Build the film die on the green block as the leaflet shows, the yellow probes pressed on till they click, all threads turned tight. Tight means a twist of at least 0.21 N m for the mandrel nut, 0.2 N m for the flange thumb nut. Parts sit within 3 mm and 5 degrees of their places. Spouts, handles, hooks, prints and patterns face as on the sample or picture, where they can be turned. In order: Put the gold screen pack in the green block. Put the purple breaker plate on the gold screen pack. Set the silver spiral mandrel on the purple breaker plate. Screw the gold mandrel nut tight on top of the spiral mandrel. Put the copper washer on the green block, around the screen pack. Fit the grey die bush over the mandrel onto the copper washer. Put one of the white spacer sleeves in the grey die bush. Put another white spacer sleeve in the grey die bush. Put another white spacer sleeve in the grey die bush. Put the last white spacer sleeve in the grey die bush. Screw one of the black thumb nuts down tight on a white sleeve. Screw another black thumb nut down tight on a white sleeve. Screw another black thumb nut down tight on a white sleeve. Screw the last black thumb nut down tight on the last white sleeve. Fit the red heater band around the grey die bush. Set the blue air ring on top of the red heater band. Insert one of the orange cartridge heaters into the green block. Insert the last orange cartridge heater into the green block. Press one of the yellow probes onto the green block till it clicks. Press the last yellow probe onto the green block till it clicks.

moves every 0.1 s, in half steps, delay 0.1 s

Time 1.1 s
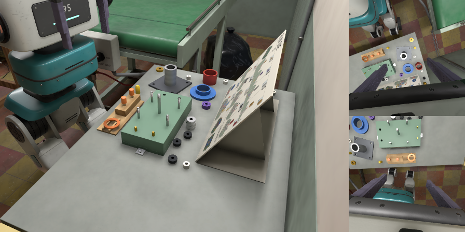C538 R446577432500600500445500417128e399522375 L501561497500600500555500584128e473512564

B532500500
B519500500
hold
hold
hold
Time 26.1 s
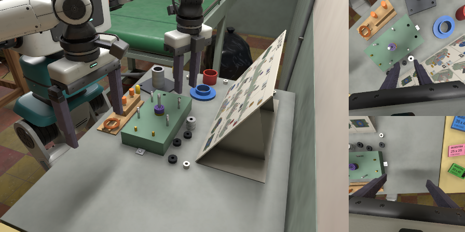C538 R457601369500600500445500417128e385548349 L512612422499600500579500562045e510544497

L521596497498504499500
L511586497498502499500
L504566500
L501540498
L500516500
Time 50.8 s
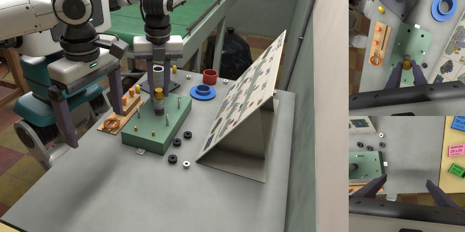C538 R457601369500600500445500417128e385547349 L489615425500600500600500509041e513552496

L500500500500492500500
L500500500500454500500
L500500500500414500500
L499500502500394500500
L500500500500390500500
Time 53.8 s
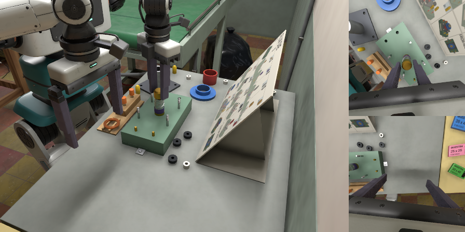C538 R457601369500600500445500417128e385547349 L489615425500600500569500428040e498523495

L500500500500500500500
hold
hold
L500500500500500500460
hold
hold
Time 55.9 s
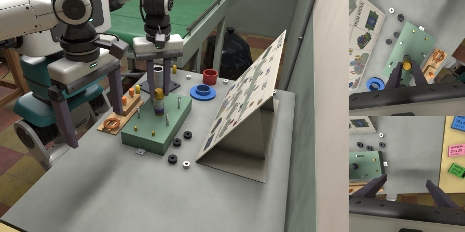C538 R457601369500600500445500417128e385547349 L489615425500600500400500507031e509540497

L500500500500610500500
L500500500500610500500
L500500500500610500500
L500500500500610500500
L500500500500610500500e504512500
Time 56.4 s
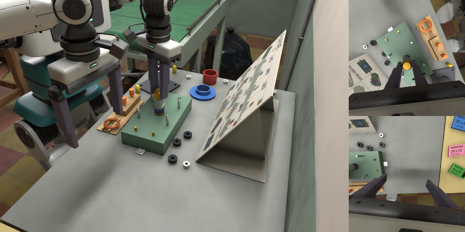C538 R457601369500600500445500417128e385547349 L489616425500600500446500584031e511546497

L500500500500610500500
L500500500500612500500
L500500500500612500500
L499500502500610500500
L499500502500610500500
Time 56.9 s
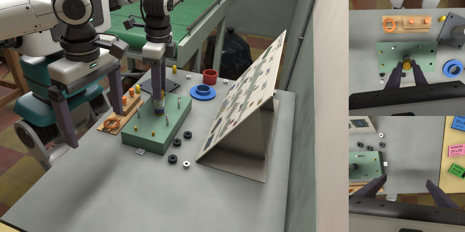C538 R457601369500600500445500417128e385547349 L489616425500600500545500589031e512550496

L499500502500610500500e503510499
L499500502500610500500
L499500502500604500500
L499500502500566500500
hold
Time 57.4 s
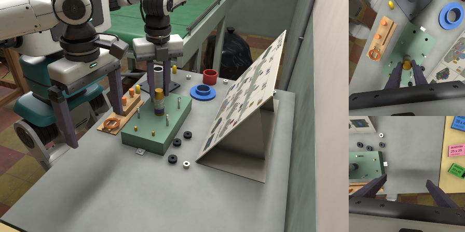C538 R457601369500600500445500417128e385547349 L489616425500600500599500513031e513554496

hold
hold
L499500502500500500510
L499500502500500500509
hold
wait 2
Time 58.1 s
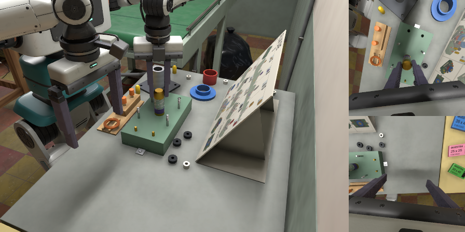C538 R457601369500600500445500417128e385547349 L489616425500600500600500508040e513554496

hold
L501500498500474500500
L500500500500430500500
L500500500500400500500e496482502
L500500500500392500500
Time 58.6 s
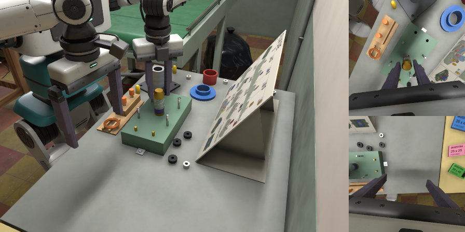C538 R457601369500600500445500417128e385547349 L489616425500600500586500550040e513552496

L500500500500390500500
L500500500500390500500
L500500500499390502500
L500500500499390502500e495480504
L500500500500390500500
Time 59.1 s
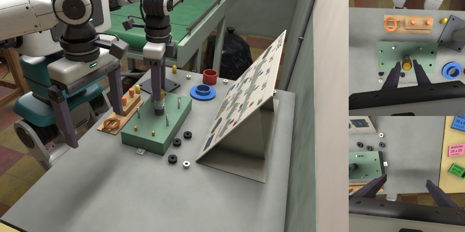C538 R457601369500600500445500417128e385547349 L489616425500600500491500600040e512548497

L498500499500390500500
L500500500500388500500
L500500500500388500500
L500498500500390500500e493478503
L500500500500390500500
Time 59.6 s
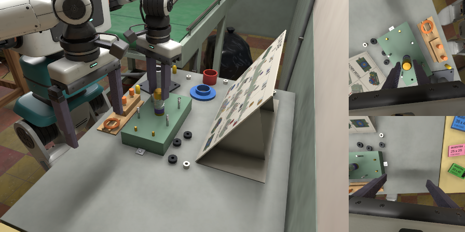C538 R457601369500600500445500417128e385547349 L489616425500600500409500542040e510543497

L500500500500390500500
L500500500500390500500
L500498500500390500500e487472502
L500500500500390500500
L500500500500390500500
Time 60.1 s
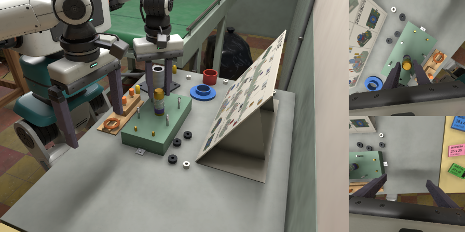C538 R457601369500600500445500417128e385547349 L489616425500600500412500453040e507536497

L500500500500390500500
L500500500500390500500
L500500500500390500500e482470498
L500500500500390500500
L500498500500390500500
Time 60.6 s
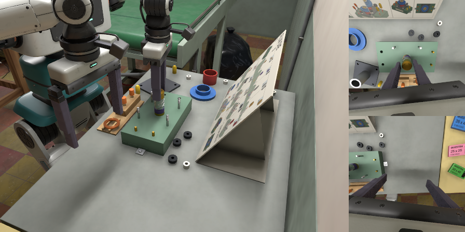C538 R457601369500600500445500417128e385547349 L490616425500600500506500400040e503529497

L500500500500390500500
L500500500500390500500
L500500500500414500500
L500500500500458500500
hold
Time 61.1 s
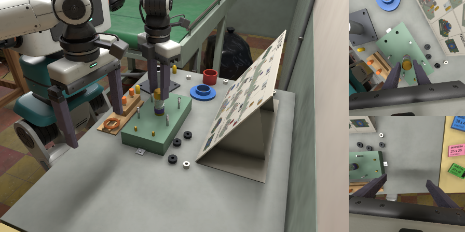C538 R457601369500600500445500417128e385547349 L489616425500600500569500428040e498524496

hold
hold
L500500500500500500460
hold
hold
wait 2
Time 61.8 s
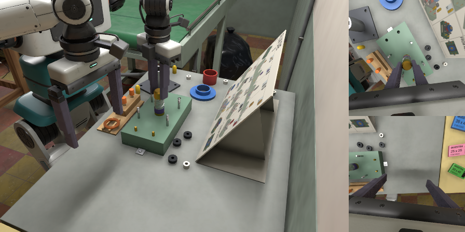C538 R457601369500600500445500417128e385547349 L489616425500600500570500428031e498524496

hold
L500500500500524500500
L500500500500564500500
L500500500500592500500
L500500500500602500500
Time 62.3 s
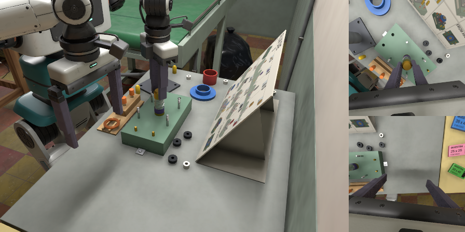C538 R457601369500600500445500417128e385547349 L489616425500600500535500406031e501527496

L500500500500604500500e515522502
L500500500500602500500
L500500500500602500500
L500500500500602500500
L500500500500602500500
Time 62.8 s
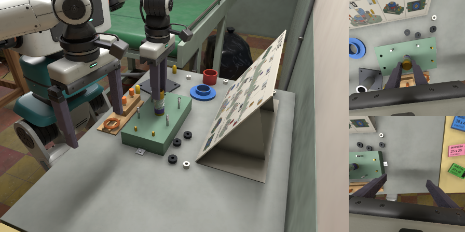C538 R457601369500600500445500417128e385547349 L489616425500600500443500418031e506534497

L500500500500604500500
L500500500498604499500
L500500500498602499500e509516501
L500500500500602500500
L500500500500602500500
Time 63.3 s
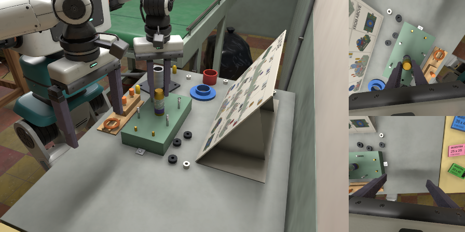C538 R457601369500600500445500417128e385547349 L489616425500600500400500500031e509540497

L500500500500604500500
L500500500500604500500
L500500500500602500500e504514500
L500500500498602499500
L500500500498602499500
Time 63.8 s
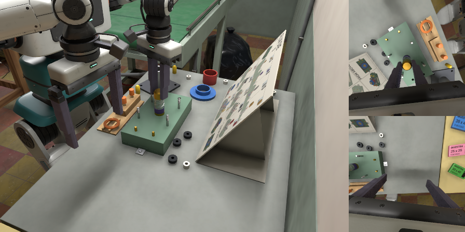C538 R457601369500600500445500417128e385547349 L489616425500600500443500582031e511545497

L500500500500604500500
L500500500500604500500
L500500500500602500500e503508499
L500500500500602500500
L500500500500602500500
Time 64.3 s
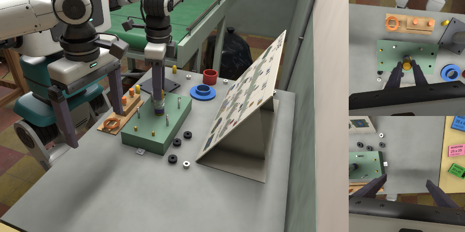C538 R457601369500600500445500417128e385547349 L489616425500600500544500590031e512549496

L500500500500602500500
L500500500500604500500
L500500500500604500500
L500500500500602500500
L502500501500580500500
